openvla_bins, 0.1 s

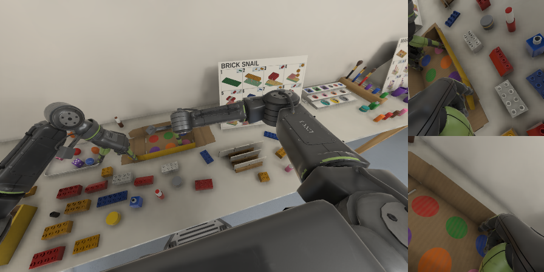R -119 4 644, -2 63 78, -29 -75 60, 71, tips 15 -13 123, 15 104 124, 6 43 74, -10 40 66, -22 39 60. L -328 89 524, -32 67 67, -90 0 -43, 72, tips 15 12 123, 15 -106 124, 6 -43 75, -10 -40 67, -21 -39 60. Base. Head -15 51. Camera 516, 0 -63 -78

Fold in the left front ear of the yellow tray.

128 128 128 128 128 128 148 128 128 128 128 128 128 128 128 128 128 128 128 128 128 128 133 121 133 128 128 128 191 128 128 128 128 128 128 128 128 128 128 128 128 128 128 128 128 128 128 128 128
